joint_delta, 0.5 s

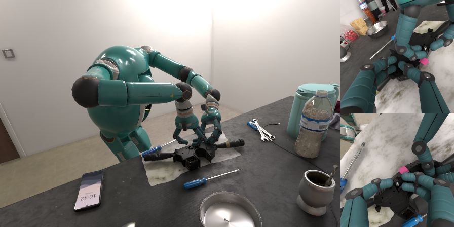R joints 71 87 -64 112 92 -71 41, 443 -325 38, 7 10 -99, 100 2 7, 16, tips 0 -17 129, 12 16 130, -12 16 131. L joints 87 3 -65 47 -66 37 -172, 515 -305 52, 1 -88 -48, -91 19 -37, 3, tips 0 11 146, 12 -9 146, -12 -10 147. Torso joints 457. Camera 582 -973 493, -28 86 -42, 96 28 -8

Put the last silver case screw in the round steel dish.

R501501502498503498497491t500505500i500496500m500495500 L499494500488502506495498i500500500m500504499
